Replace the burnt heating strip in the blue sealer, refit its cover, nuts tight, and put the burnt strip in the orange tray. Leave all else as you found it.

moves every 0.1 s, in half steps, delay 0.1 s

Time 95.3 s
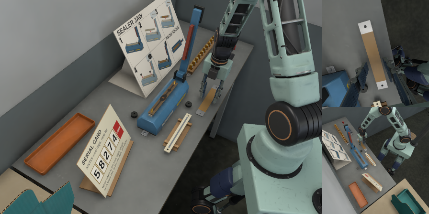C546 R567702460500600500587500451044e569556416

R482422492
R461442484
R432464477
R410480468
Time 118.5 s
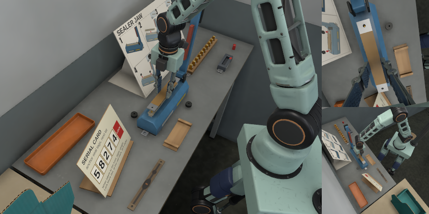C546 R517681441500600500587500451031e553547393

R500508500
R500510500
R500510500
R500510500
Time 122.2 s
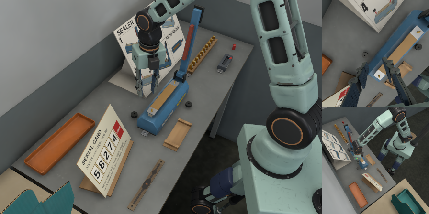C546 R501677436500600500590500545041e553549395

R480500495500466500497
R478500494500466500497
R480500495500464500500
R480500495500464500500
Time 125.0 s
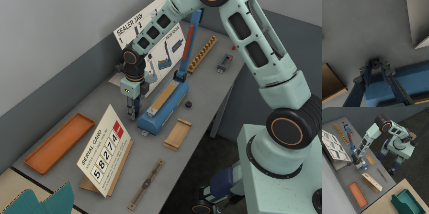C546 R491705433500600500549500587024e540566408

hold
R500500500500500500490
hold
hold
hold
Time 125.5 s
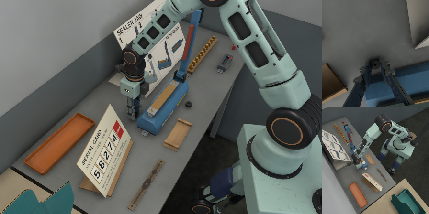C546 R491705433500600500549500587024e540566408

hold
R500482500
R500462500
R500438500
R500420500
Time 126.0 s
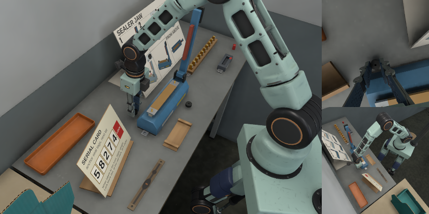C546 R491699433499600500549500587024e541564407

R501410498
R505410496498496499500
R516428488498486499500
R527452481500476500500
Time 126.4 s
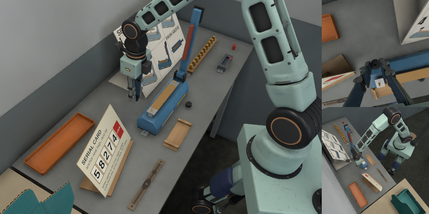C546 R492680433499600500546500589024e549554401

R535476476501470498500
R537492475499466497500
R536500474498466499500
R536502474498468499500
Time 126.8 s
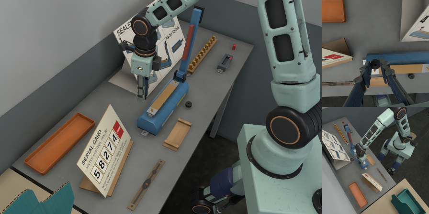C546 R500675428500600501524500597024e557547396

R535504476498470499500
R531508479498472499500
R520518486500482500500
R508526493500492500500
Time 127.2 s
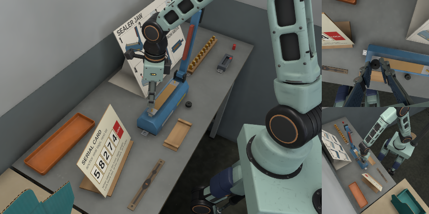C546 R507677423500600500503500600024e562544395

R502520497
hold
hold
hold
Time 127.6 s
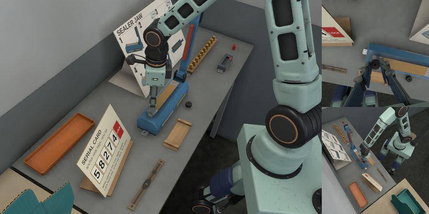C546 R507680422500600500501500600024e561545396

R499500502500502500500
R501502503500510500500
R502504501500522500500
R500504500500530500500
R500504500500536500500
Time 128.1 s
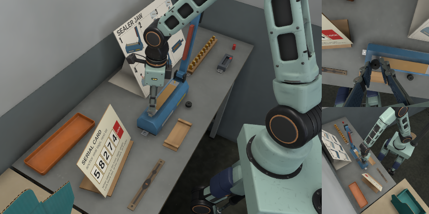C546 R508680423500600500510500600024e560545395

R500506500502538501500
R500506500502538501500
R500506500500536500500
R500506500500536500500
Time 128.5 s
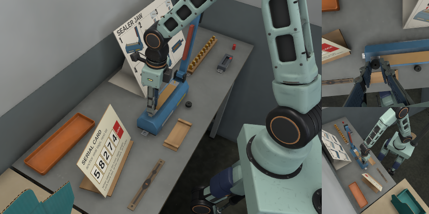C546 R507682423499600500537500593024e558545394

R500506500500538500500e493502500
R500504500500538500500
R500504500500538500500
R500506500500534500500
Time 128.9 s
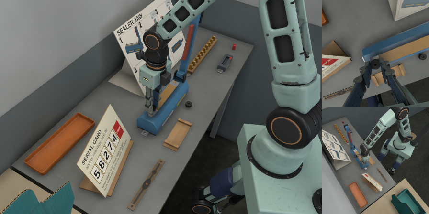C546 R508683423500600500562500578024e557546393

R500504500500520500500
hold
hold
R502502501500540500500
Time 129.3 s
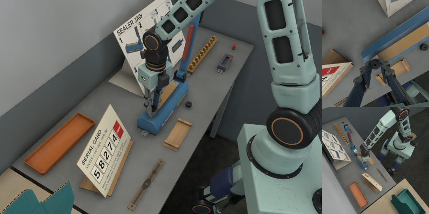C546 R507683423500600500574500567024e555546392

R502502501500582500500
R502502501500594500500
R502502501502596501500
R502502501502596501500
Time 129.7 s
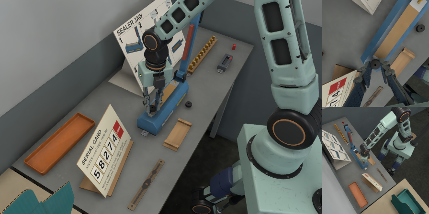C546 R507683423500600500597500526024e553546389

R502500501502598501500
R502500501500596500500
R502500501500596500500e485502482
R502500501502594501500
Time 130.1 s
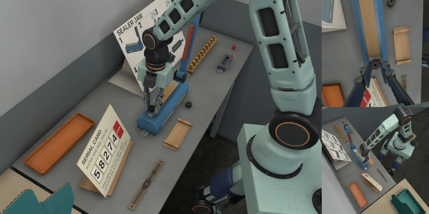C546 R507684423500600500589500454024e549546384

R502500501503596499500
R502500501503598499500
R502500501502596501500
R502500501502594501500
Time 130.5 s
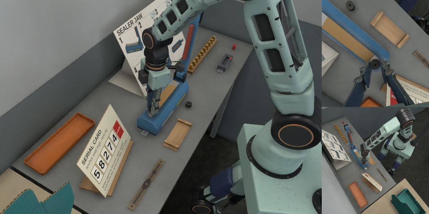C546 R507684423500600500536500407024e545547380

R502500501501588498500e485504482
R502500501501556498500
hold
hold
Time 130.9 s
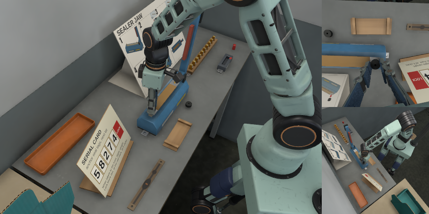C546 R507684423500600499477499403024e542548376

R502500501500500500510
R502500501500492500500
R502500501501452498500
R498500499501410498500
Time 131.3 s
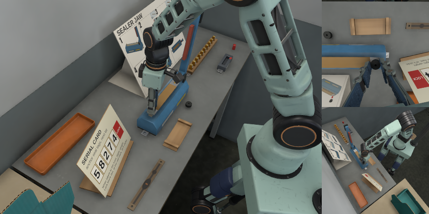C546 R508684423500600499478499402030e542548377

R498500499500392500500
R500500500500390500500
R500500500500392500500
R500500500498392499500
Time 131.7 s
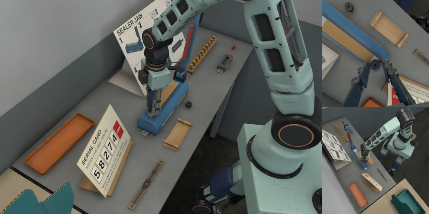C546 R508684423500600500551500414034e546547381

R500500500498390499500
R500500500500390500500
R500500500500392500500
R500498500498390499500
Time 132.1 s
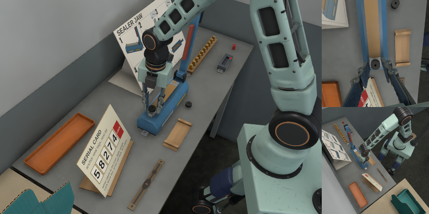C546 R508684423500600501598500479034e550546386

R500498500498392499500e524500530
R500500500498392499500
R500502500500392500500
R500500500500390500500
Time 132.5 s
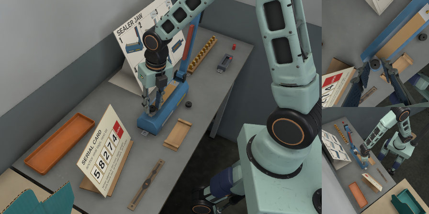C546 R508683423500600500581500559034e555546392

R500500500498390499500
R500500500498392499500
R500502500500390500500
R500500500500390500500
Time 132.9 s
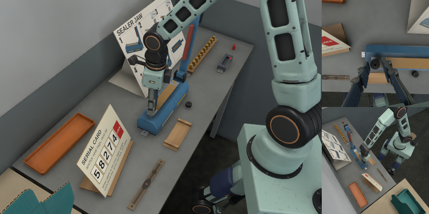C546 R507683423500600500510500599034e559547397

R500500500498390499500e525510533
R500500500498392499500
R500500500500392500500
R500500500500390500500
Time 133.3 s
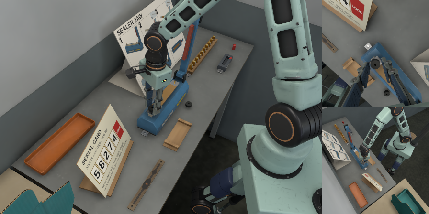C546 R508683423500600500433500574034e564548404

R500502500500392500500
R500502500500390500500
R501500498498388499500e527520537
R500500500498398499484
